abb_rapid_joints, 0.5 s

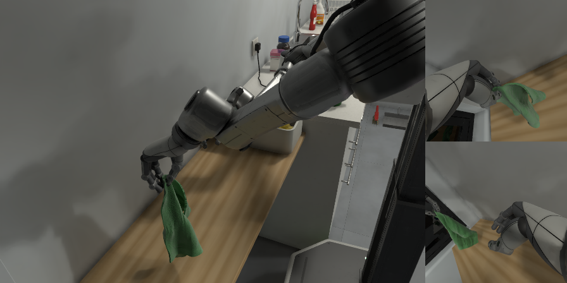R joints 41 28 -76 93 15 -7 107, 541 153 211, -31 86 -40, 94 34 0, 28, tips 15 29 134, 25 73 136, 6 72 135, -11 73 131. L joints 43 109 -80 129 26 -33 85, 497 512 326, 3 5 -100, -99 -13 -4, 0, tips 19 -49 131, 27 -64 135, 6 -61 135, -11 -57 131. Torso joints 927. Camera 139 1014 818, 35 -77 -54, -92 -38 -6
T_ROB_R: MoveAbsJ [40.7,27.6,-75.8,93.3,14.9,-7.1,107.3], vmax, fine, tool0;
T_ROB_R: g_MoveTo 27.6;
T_ROB_R: Set_thumb [15.0,28.9,134.0];
T_ROB_R: Set_index [24.5,73.0,135.5];
T_ROB_R: Set_middle [6.5,72.4,135.1];
T_ROB_R: Set_ring [-11.3,73.4,131.3];
T_ROB_L: MoveAbsJ [43.0,108.5,-80.3,128.6,25.5,-33.1,84.9], vmax, fine, tool0;
T_ROB_L: g_MoveTo 0.0;
T_ROB_L: Set_thumb [18.6,-48.8,130.7];
T_ROB_L: Set_index [26.7,-63.7,135.2];
T_ROB_L: Set_middle [6.2,-61.3,135.2];
T_ROB_L: Set_ring [-11.2,-56.8,131.1];
Set_torso [927.0];

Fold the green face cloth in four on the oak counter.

T_ROB_R: g_MoveTo 27.8;
T_ROB_R: Set_thumb [15.3,28.7,134.0];
T_ROB_L: MoveAbsJ [49.4,106.2,-76.5,132.5,44.0,-35.6,62.6], vmax, fine, tool0;
T_ROB_L: Set_thumb [20.5,-70.5,119.5];
T_ROB_L: Set_index [22.4,-45.1,127.5];
T_ROB_L: Set_middle [6.0,-52.5,130.8];
T_ROB_L: Set_ring [-11.2,-56.6,131.1];
